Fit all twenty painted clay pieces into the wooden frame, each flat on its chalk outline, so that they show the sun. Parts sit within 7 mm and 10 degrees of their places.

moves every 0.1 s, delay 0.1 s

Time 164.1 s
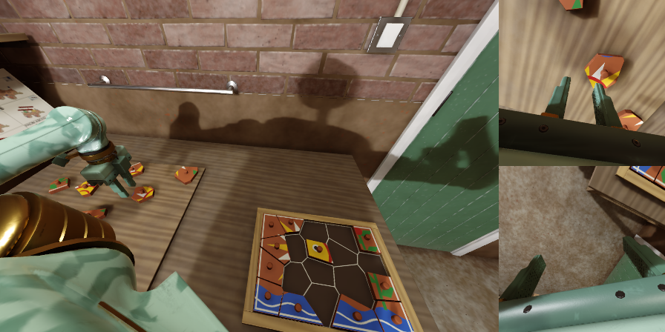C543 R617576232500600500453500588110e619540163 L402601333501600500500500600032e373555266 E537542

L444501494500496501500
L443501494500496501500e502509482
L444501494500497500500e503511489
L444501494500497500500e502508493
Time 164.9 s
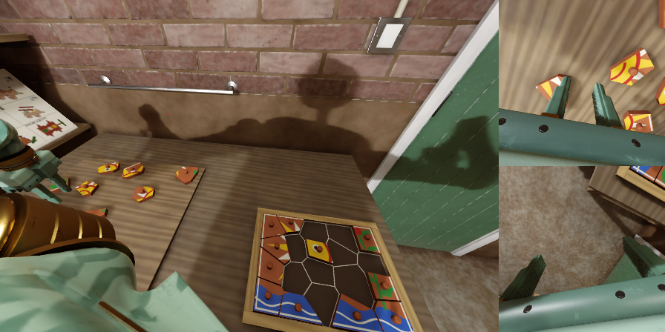C543 R617576232500600500453500588110e620540163 L355601329501600500490500600032e374561260 E537542

L444501494500496501500e500502518
L445502494500497502500e501503523
L449502495500497502500
L456504495500497501500
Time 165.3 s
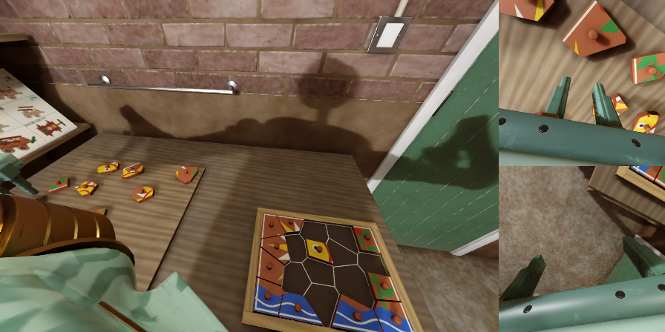C543 R617576233500600500453500588110e620540163 L332602327501600500485500599032e374561270 E537542

L469507496500497501500
L481507497500498502500
L490504498
hold
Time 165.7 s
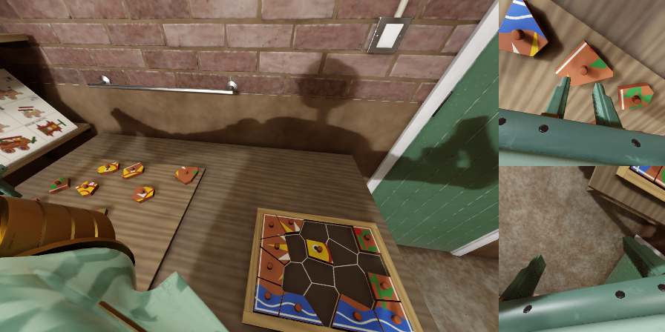C543 R617576233500600500453500588110e620540163 L323604326501600500483500598032e375559276 E537542

L499500500
hold
L499501500
L497507499
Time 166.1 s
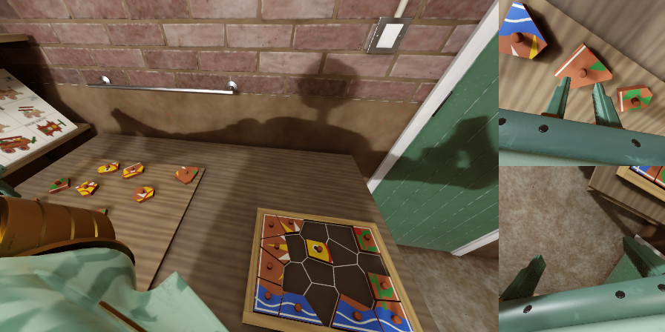C543 R617576233500600500453500588110e620540163 L322604326500600500483500598032e375559276 E537542

L496513499
L496517500
L498517500
L499514500
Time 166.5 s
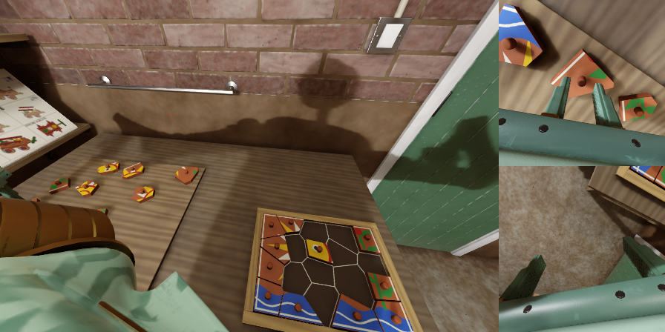C543 R617576233500600500453500588110e620540163 L321611326500600500483500598032e376561278 E537542

L500510500
L500506500
L500504500
hold
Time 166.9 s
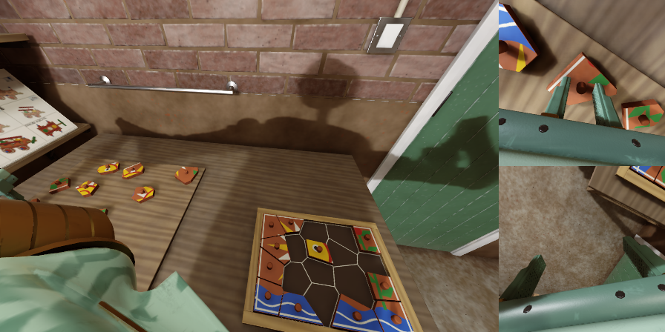C543 R617576233500600500453500588110e620540163 L321615326500600500483500598032e376563279 E537542

L500500499
L500499499500500500468
hold
L500500500
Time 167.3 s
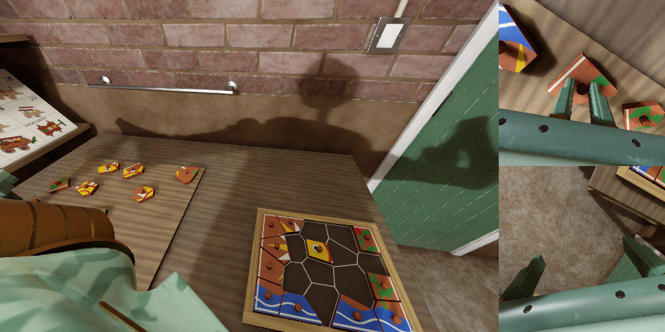C543 R617576233500600500453500588110e620540163 L321615326500600500483500598012e376563278 E537542

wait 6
L500501500
hold
hold
L501491500
L503482500
L515476502500504500500
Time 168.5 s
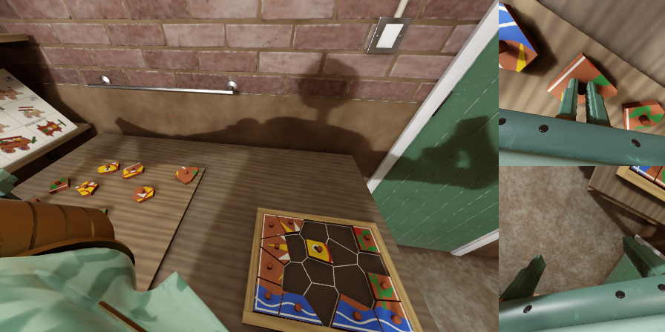C543 R617576232500600500453500588110e620540163 L321612326500600500483500598012e376562277 E537542

L530476503500508500500
L543483504500513499500
L552491505500516499500e501510475
L556497505500517499500
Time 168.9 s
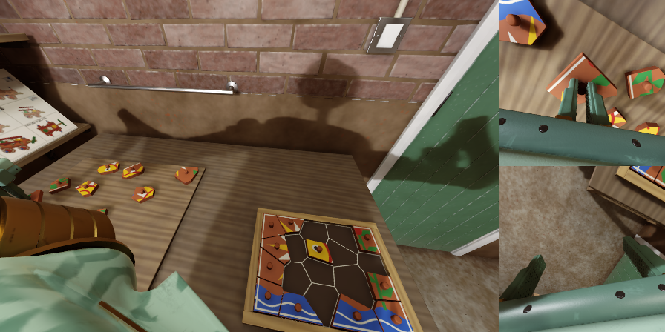C543 R617576233500600500453500588110e620540163 L335604327499600500497500600012e375565266 E537542

L557499505500518498500
L557499505499518498500
L557499506500518499500e500499492
L557500506500518499500e501503498
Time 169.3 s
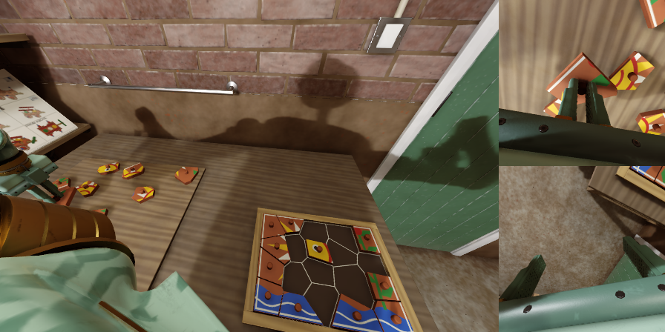C543 R617576233500600500453500588110e620540163 L360604330499600500523500597012e375565259 E537542

L556499506500518498500
L556499506500518499500
L557499505500518499500e499498510
L557499505500518499500e499497516
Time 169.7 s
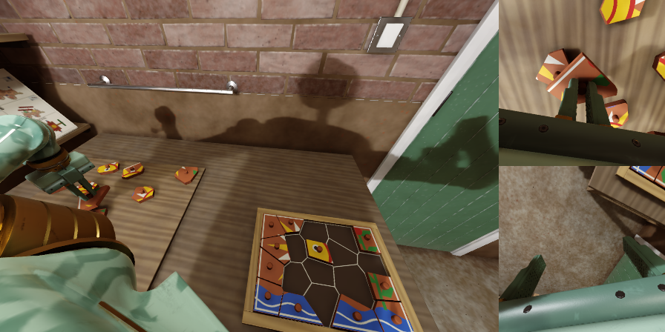C543 R617576232500600500453500588110e620540163 L384604332499600500548500588012e375565261 E537542

L557499506500518499500e499496521
L556499506500518499500e499494525
L556499506500517499500e501495531
L557499505500517499500e503494536
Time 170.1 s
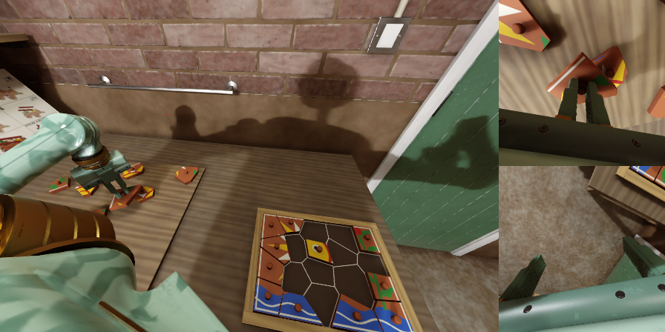C543 R617576233500600500453500588110e620540163 L408604334500600500569500572012e375563272 E537542

L557499506500518499500e505491541
L556498506500518499500e508489545
L557498506500518499500e512486549
L557498505500518499500
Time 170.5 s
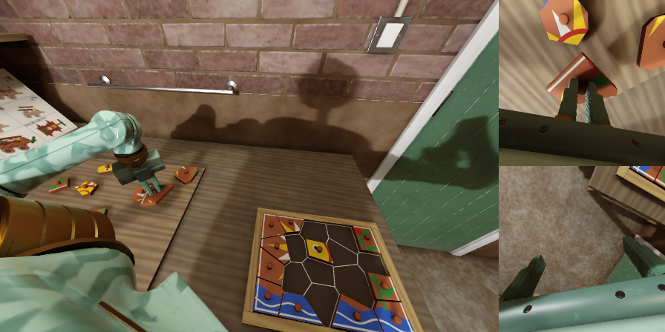C543 R617576232500600500453500588110e619540163 L432604336500600500586500552012e378557291 E537542

L556499504500518499500
L556499502501518500500
L556498498501517499500
L556498493500517499500
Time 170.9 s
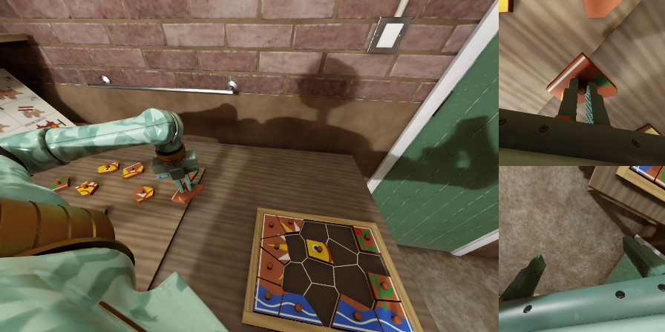C543 R617576232500600500453500588110e620540163 L456604336499600500596501527012e390544314 E537542

L556498489500518499500
L555498487501518499500
L555499485501518499500
L555499484500518499500
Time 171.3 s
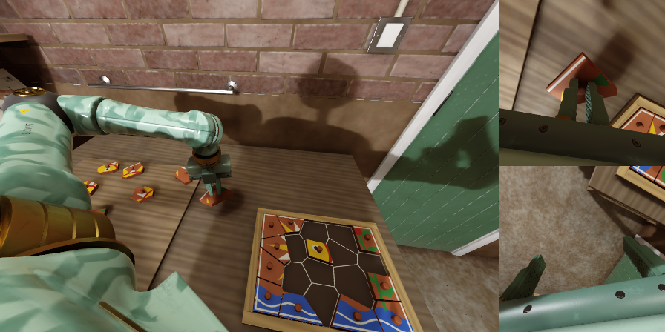C543 R617576232500600500453500588110e619540163 L480604331499600500600501501012e412533331 E537542

L555498484500518499500
L555498485500518499500
L555499485500517499500
L555499484500517499500
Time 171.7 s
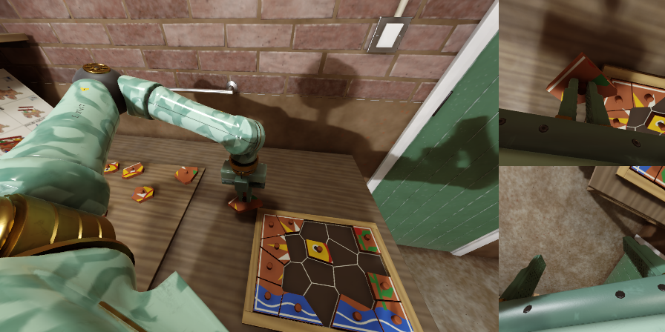C543 R617576232500600500453500588110e619540163 L503604324499600500597501475012e438528339 E537542

L555498484500518499500
L555498484500518499500e556498499
L555499485500518498500e556500494
L555499484500518498500
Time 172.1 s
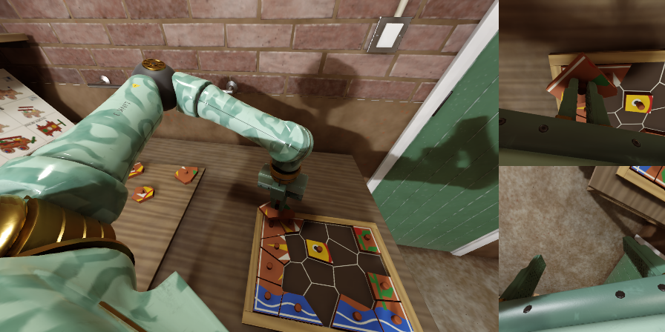C543 R617576232500600500453500588110e619540163 L526604317499600500587501450012e463528339 E537542

L555499484501518499500
L555499484501518499500
L554500485500518499500
L549503486500518499500
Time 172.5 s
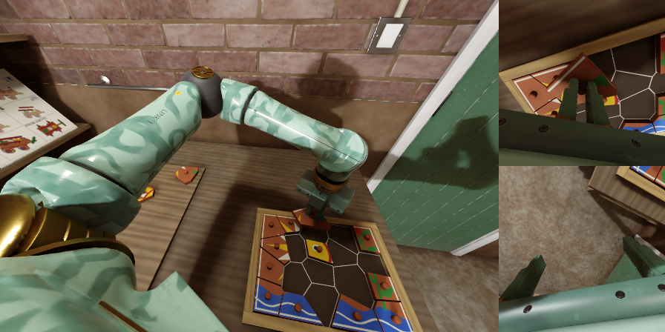C543 R617576233500600500453500588110e619540163 L549604310499600500571501429012e485532332 E537542

L542506488501518498500
L532509491501517498500
L523512494501517499500
L513512496500515499500
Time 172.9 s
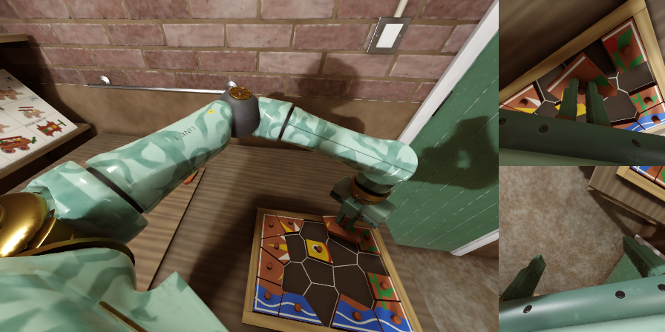C543 R617576233500600500453500588110e619540163 L564607305499600500553500415012e496537327 E537542

L506511499500511499500
L502507500500506499500
L501503499
hold
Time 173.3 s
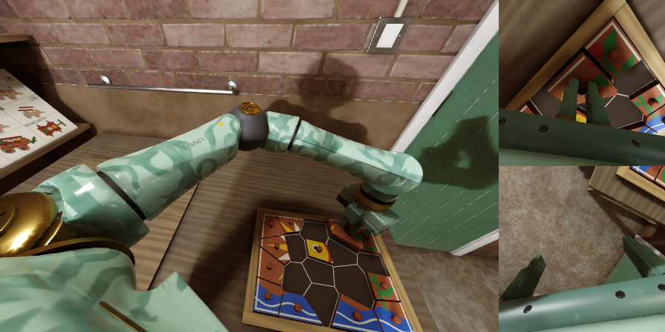C543 R617576233500600500453500588110e619540163 L568612304500600500538500407012e499543324 E537542

hold
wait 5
L499500500
L500502501
L500504501
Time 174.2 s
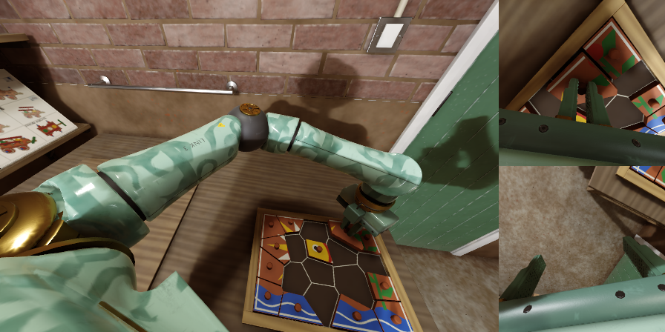C543 R617576233500600500453500588110e619540163 L568612304500600500538500407012e499543324 E537542

L500504500
L499504500
L500505500
L500505501
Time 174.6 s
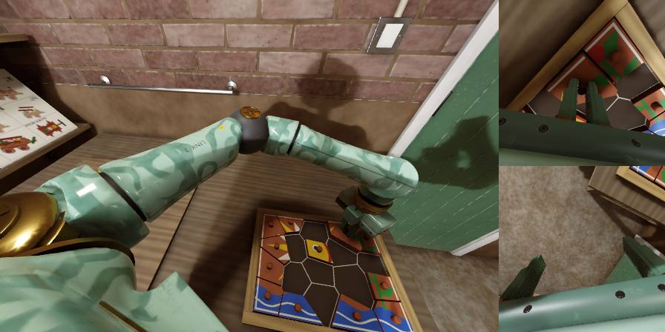C543 R617576233500600500453500588110e619540163 L568615305500600500538500407012e499545324 E537542

L500504501e502499499
L500503501
L500502500
L500502500
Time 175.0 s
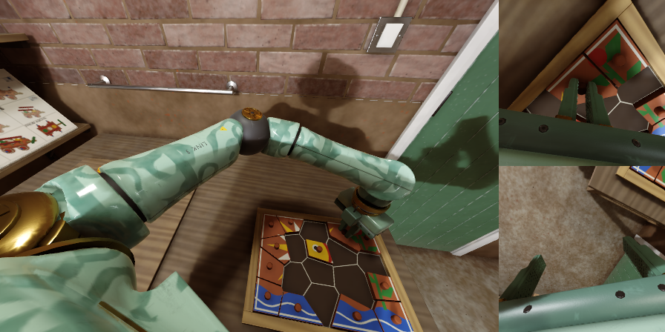C543 R617576232500600500453500588110e619540163 L568617305500600500538500407012e499545324 E537542

L500502500
L499502500
L500499500
L499499500
hold
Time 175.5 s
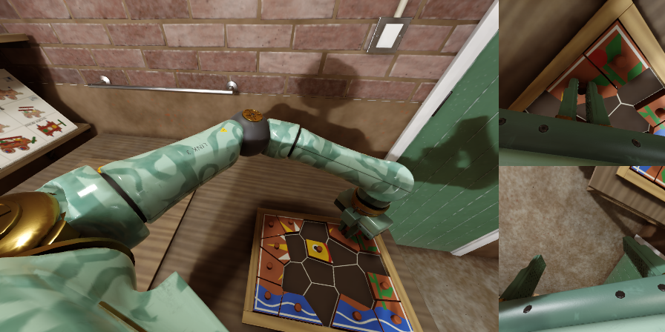C543 R617576233500600500453500588110e619540163 L569617305500600500538500407012e499545324 E537542

hold
hold
hold
L500499499500500500519
hold
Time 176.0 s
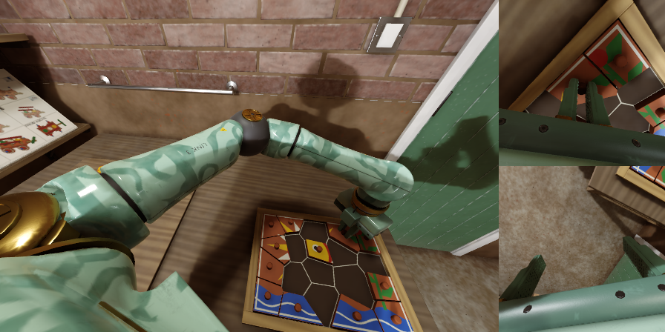C543 R617576232500600500453500588110e619540163 L568617305500600500538500407013e499545324 E537542

hold
L499500500
hold
L499494500
L499484500
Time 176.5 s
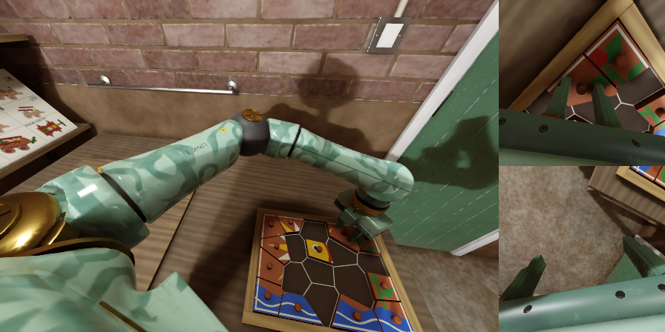C543 R617576232500600500453500588110e619540163 L568617305500600500538500407031e499545324 E537542

L495474502500498500500
L487468505500496500500
L474471511500493500500
L461480517500491500500
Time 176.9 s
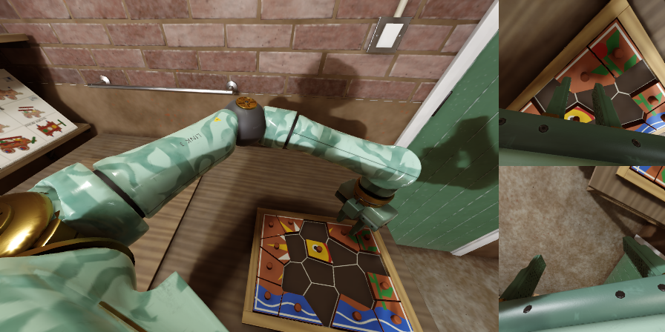C543 R617576233500600500453500588110e619540163 L564606307501600500541500409031e493537329 E537542

L453489521500489501500e457484522
L451496522500489501500e453488520
L450499522499489501500e452493517
L450500523499489501500
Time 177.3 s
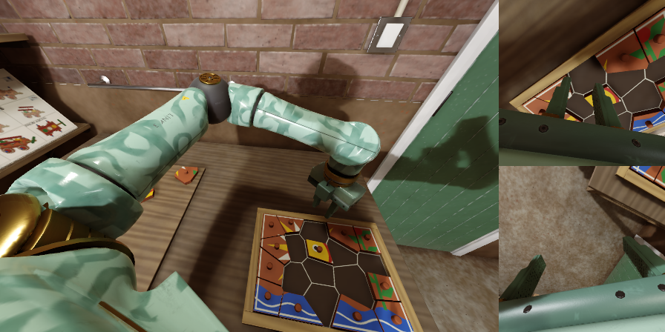C543 R617576233500600500453500588110e619540163 L545602316501600501555500417031e473532337 E537542

L450500523500489501500
L450501522500489501500
L450501522500489501500
L450500523500489500500
